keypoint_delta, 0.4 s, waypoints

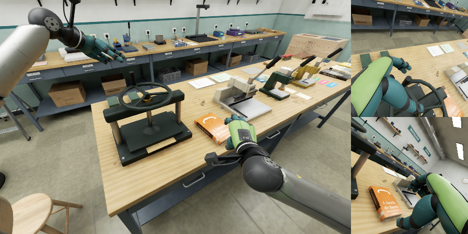R 191 374 359, 7 79 61, 10 -61 79, 73, tips 15 3 125, 21 90 126, 4 91 125, -12 91 122, -28 93 108. L -220 175 584, 79 61 10, 27 -20 -94, 83, tips 15 3 125, 24 -95 126, 6 -96 126, -10 -40 66, -22 -39 59. Camera 583, 0 63 78, 100 0 0

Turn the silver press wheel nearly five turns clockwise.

R500500500500503496501497503t500500500i500500500m500500500r500499499l500500500 L467481452502500495500502504t500500500i500500500m500500500r500500501l501500499
